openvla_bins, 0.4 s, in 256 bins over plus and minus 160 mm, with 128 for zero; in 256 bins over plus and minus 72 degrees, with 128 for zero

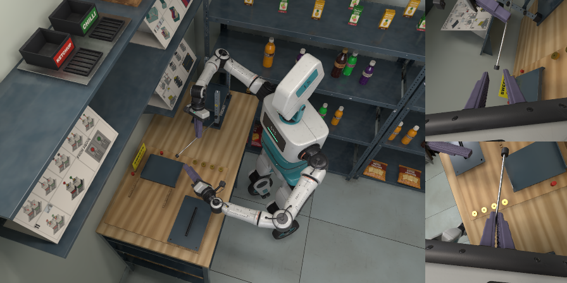R -75 -34 1818, -1 81 58, -67 -44 60, 5. L -122 134 1719, -55 -63 55, 47 31 83, 34. Base. Camera 1727, -1 -55 -83

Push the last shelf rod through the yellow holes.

128 128 128 128 128 128 0 128 128 128 128 128 128 67 128 128 111
